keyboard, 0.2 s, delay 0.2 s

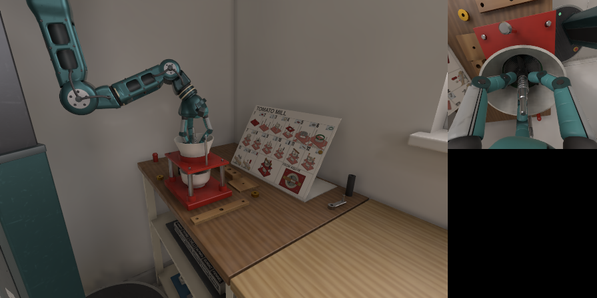R -104 233 765, -1 100 0, -99 -1 12, 25, tips 0 -21 152, 18 10 152, -18 10 152. Base. Camera 420, 0 32 95, 100 1 0

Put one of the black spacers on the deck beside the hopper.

> z10
